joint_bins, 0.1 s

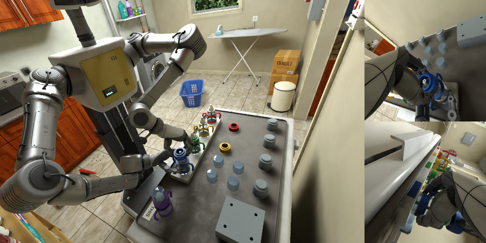R joints 60 48 -121 107 -69 -54 60, 512 -73 52, 94 16 -29, -17 99 0, 50, tips 13 18 134, 25 84 135, 7 85 135, -10 85 131. L joints 97 14 -104 113 69 -93 161, 518 -74 145, 0 -1 -100, -78 -63 0, 45, tips 14 -20 134, 25 -81 135, 6 -82 135, -12 -75 132. Torso joints 825. Base. Camera 860 -409 658, -53 60 -60, 81 56 -16

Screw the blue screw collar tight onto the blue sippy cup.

128 128 128 128 128 128 128 88 128 128 128 128 128 128 128 128 128 128 128 128 127 127 127 127 126 129 128 74 128 128 128 128 128 128 128 128 128 128 128 128 128 128 128 128
